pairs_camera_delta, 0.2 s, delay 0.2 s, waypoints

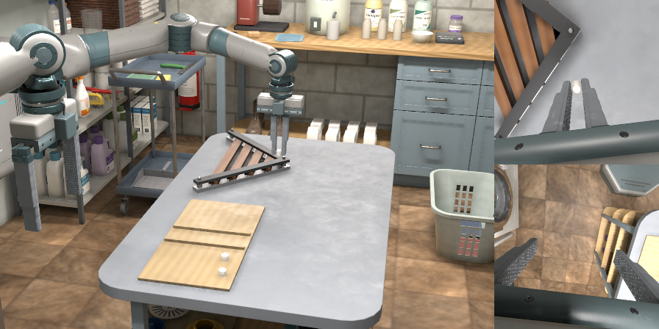R -319 66 1121, -1 92 38, 23 -37 90, 128. L 94 -42 1990, -1 93 38, 98 9 -19, 17. Base. Camera 815, 1 -92 -38

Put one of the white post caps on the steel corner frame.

R: position x=+0 y=+0 z=+0 | L: position x=+21 y=-25 z=+78 rotation rx=+0.4 ry=+0.9 rz=-0.1 grip=-17 | base forward=+0 left=+1 turn_left=+0.0
